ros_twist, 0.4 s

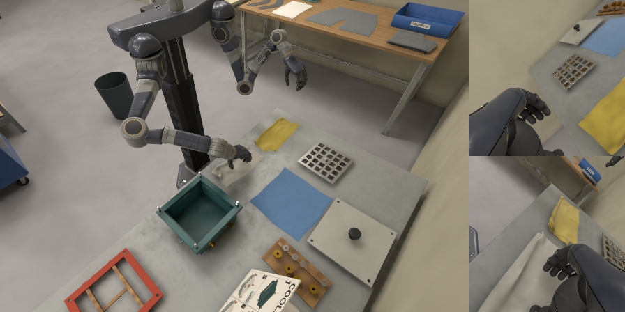R 467 -137 35, 0 0 -100, -1 100 0, 55, tips 15 12 125, 21 82 125, 4 82 126, -12 82 122, -27 84 109. L 440 313 201, 14 -3 -99, -97 17 -14, 55, tips 15 -12 124, 21 -82 126, 4 -82 126, -13 -83 122, -27 -84 109. Base. Camera 976 -631 916, -47 44 -76, 73 68 -5

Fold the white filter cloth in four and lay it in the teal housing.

right_twist: {linear: {x: 0.000, y: 0.000, z: -0.008}, angular: {x: 0.00, y: 0.00, z: 0.00}}
right_gripper: {position: 0.055}
right_thumb: {thumb_x: 0.000, thumb_y: 0.000, thumb_z: 0.000}
right_index: {index_x: 0.000, index_y: 0.000, index_z: 0.000}
right_middle: {middle_x: 0.000, middle_y: 0.000, middle_z: 0.000}
right_ring: {ring_x: 0.000, ring_y: 0.000, ring_z: 0.000}
right_little: {little_x: 0.000, little_y: 0.000, little_z: 0.000}
left_twist: {linear: {x: 0.000, y: 0.004, z: 0.000}, angular: {x: 0.00, y: 0.00, z: 0.00}}
left_gripper: {position: 0.055}
left_thumb: {thumb_x: 0.000, thumb_y: 0.000, thumb_z: 0.000}
left_index: {index_x: 0.000, index_y: 0.000, index_z: 0.000}
left_middle: {middle_x: 0.000, middle_y: 0.000, middle_z: 0.000}
left_ring: {ring_x: 0.000, ring_y: 0.000, ring_z: 0.000}
left_little: {little_x: 0.000, little_y: 0.000, little_z: 0.000}
cmd_vel: {linear: {x: 0.000, y: 0.000}, angular: {z: 0.000}}
